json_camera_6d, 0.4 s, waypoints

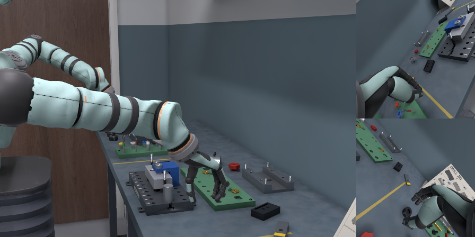R 57 167 915, 1 98 20, 94 -7 34, 40, tips 13 13 105, 20 66 105, 6 66 106. L -209 26 1604, 1 98 20, -100 1 -1, 0, tips 12 -34 104, 15 -43 105, 6 -37 57. Base. Camera 500, -1 -98 -20
{"right": {"position": [0.057, 0.167, 0.915], "rotation": [-0.348, -0.183, 0.919, 0.937, -0.075, 0.340], "gripper": 0.040, "thumb": [0.013, 0.013, 0.105], "index": [0.020, 0.066, 0.105], "middle": [0.006, 0.066, 0.106]}, "left": {"position": [-0.209, 0.026, 1.604], "rotation": [0.012, 0.199, -0.980, -1.000, 0.009, -0.010], "gripper": 0.000, "thumb": [0.012, -0.034, 0.104], "index": [0.015, -0.043, 0.105], "middle": [0.006, -0.037, 0.057]}, "base": [0.000, 0.000, 0.000]}

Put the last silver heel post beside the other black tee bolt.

{"right": {"position": [0.086, 0.196, 0.826], "rotation": [-0.295, -0.187, 0.937, 0.955, -0.067, 0.288], "gripper": 0.039, "thumb": [0.013, 0.013, 0.105], "index": [0.020, 0.066, 0.105], "middle": [0.006, 0.066, 0.106]}, "left": {"position": [-0.209, 0.026, 1.604], "rotation": [0.012, 0.199, -0.980, -1.000, 0.008, -0.010], "gripper": 0.000, "thumb": [0.012, -0.037, 0.103], "index": [0.015, -0.039, 0.103], "middle": [0.006, -0.037, 0.057]}, "base": [0.000, 0.000, 0.000]}
